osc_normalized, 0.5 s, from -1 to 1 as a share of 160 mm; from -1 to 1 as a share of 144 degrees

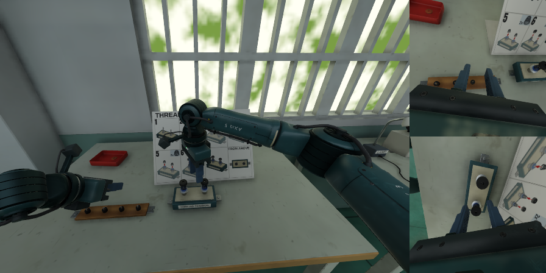R 480 22 123, 0 0 -100, 89 46 0, 38. L 440 272 119, 72 -13 -68, -17 -99 0, 32. Base. Camera 121 -1 448, 89 -1 -46, -1 -100 0

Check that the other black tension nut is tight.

[-0.007, 0.126, -0.004, 0.000, 0.001, 0.132, 0.31, 0.000, 0.000, 0.000, 0.000, 0.000, 0.000, 0.42, 0.000, 0.000, 0.000]
